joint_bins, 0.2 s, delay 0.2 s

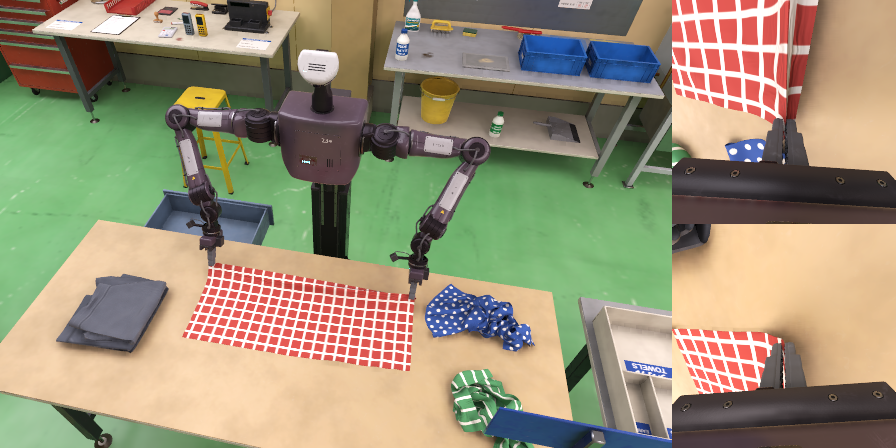R joints 90 92 -136 120 -23 -27 9, 368 -373 848, 42 0 -91, -91 -1 -42, 3. L joints 68 95 -114 118 -22 -23 -173, 364 400 850, 42 0 -91, -91 -1 -42, 3. Torso joints 797. Base. Camera 1369 305 2217, -68 -13 -72, -20 98 1

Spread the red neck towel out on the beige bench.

120 130 129 129 137 127 122 13 61 129 185 129 139 128 129 10 129 128 128 128
